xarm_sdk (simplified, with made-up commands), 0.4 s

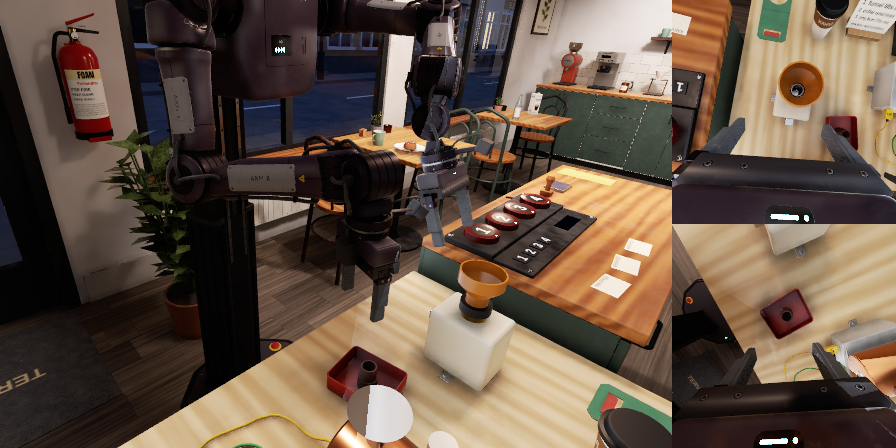R 469 -265 207, 0 0 -100, 85 -52 0, 80. L 551 -44 263, 38 -7 -92, -20 -98 0, 110. Base. Camera 680 -749 595, -43 79 -44, 86 50 5
right.set_servo_cartesian([469.0, -264.5, 207.2, 180.0, -0.3, 58.6])
right.set_gripper_position(619)
left.set_servo_cartesian([550.9, -44.5, 263.3, -179.9, -23.0, -11.3])
left.set_gripper_position(850)
base.move(0.0, 0.0, 0.0)

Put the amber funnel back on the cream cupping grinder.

finish()
